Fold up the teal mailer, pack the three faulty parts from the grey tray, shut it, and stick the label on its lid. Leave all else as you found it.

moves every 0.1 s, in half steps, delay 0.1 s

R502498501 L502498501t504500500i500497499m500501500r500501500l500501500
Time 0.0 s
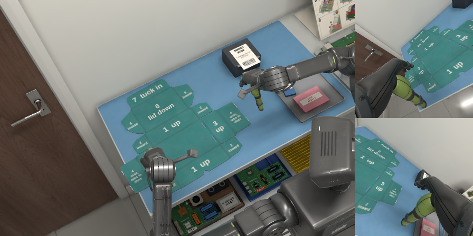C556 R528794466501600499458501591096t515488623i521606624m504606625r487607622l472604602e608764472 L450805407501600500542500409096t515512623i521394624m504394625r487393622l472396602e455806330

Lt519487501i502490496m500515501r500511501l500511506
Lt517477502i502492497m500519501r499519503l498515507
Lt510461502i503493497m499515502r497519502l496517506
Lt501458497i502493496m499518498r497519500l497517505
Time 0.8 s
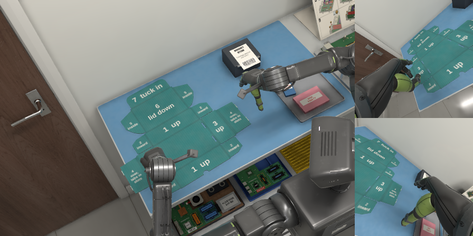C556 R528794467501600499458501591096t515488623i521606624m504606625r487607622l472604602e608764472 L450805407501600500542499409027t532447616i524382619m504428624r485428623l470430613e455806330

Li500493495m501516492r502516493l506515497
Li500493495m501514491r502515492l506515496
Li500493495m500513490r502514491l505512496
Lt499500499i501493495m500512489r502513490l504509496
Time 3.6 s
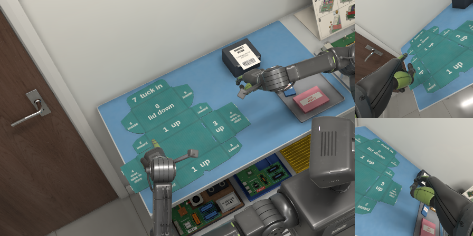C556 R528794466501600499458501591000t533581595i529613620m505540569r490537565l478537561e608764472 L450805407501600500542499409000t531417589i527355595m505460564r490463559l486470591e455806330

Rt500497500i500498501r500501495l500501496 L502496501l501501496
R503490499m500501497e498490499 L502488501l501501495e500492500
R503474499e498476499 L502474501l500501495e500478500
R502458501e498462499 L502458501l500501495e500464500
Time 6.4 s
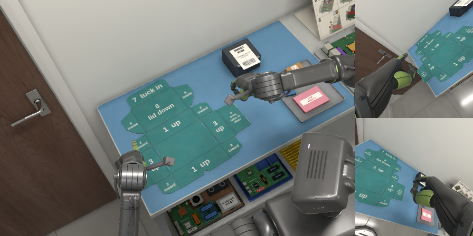C556 R519769441501600499468501595000t533578595i529610621m505540564r490537559l478538555e600739442 L436780390501600500532499405000t531417589i527355595m505460564r490462559l479463556e435781315

B463552473
B465549474
B468545477
B472539480
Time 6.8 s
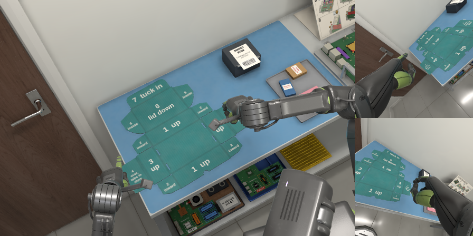C556 R510769422501600499475501597000t533578595i529610621m505540564r490537559l478538555e592739416 L423780378501600500525500403000t531417589i527355595m505460564r490462559l479462554e416781303

B476533483
B482525487
B488515492
B495506497
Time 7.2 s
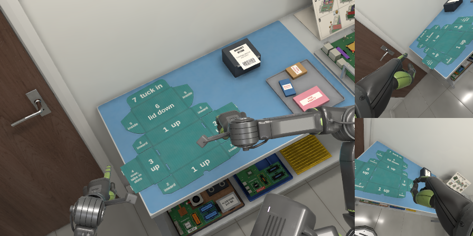C556 R504769411501600500480501598000t533578595i529610621m505540564r490537559l478538555e585739400 L415780371501600500520500402000t531417589i527355595m505460564r490462559l479462554e403780296

hold
hold
hold
hold
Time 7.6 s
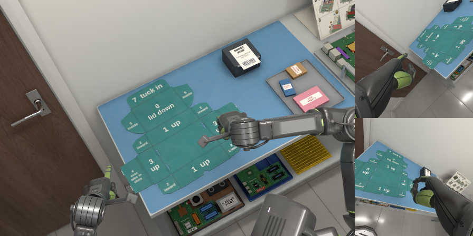C556 R505769411500600499480501598000t533578595i529610621m505540564r490537559l478538555e584739398 L416779371500600499520499402000t531417589i527355595m505460564r490462559l479462554e402780295

hold
hold
hold
hold
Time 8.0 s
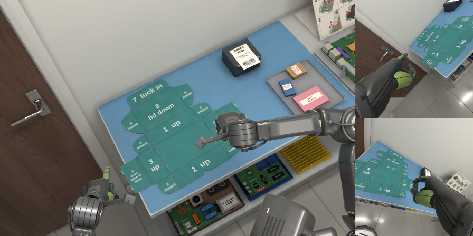C556 R504769411501600499480501598000t533578595i529610621m505540564r490537559l478538555e584739398 L415780371501600500520499402000t531417589i527355595m505460564r490462559l479462554e402781295

hold
hold
L501498498
L498500499
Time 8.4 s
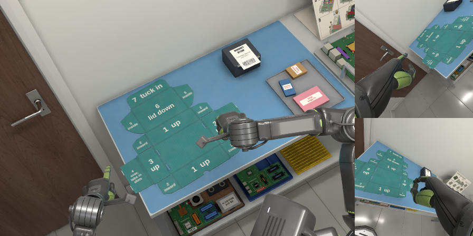C556 R505769411501600499480501598000t533578595i529610621m505540564r490537559l478538555e584739398 L415780371501600500520499402000t531417589i527355595m505460564r490462559l479462554e402781295

L498502499499500497500
L496506501
L491510501498502495500
L490512503498502495500
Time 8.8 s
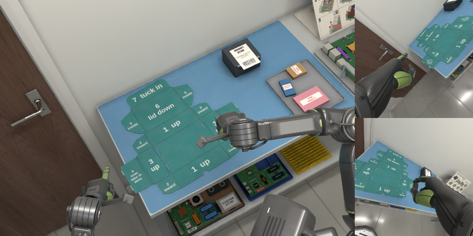C556 R505769411501600499480501598000t533578595i529610621m505540564r490537559l478538555e584739398 L414781371502600499520498402000t531417589i527355595m505460564r490462559l479462554e402782295

Re500500500 L490514505498502493500e500520506
L487518506496504492500e499524508
L487522508496506492500e500526513
L488526511496506492500e500522511
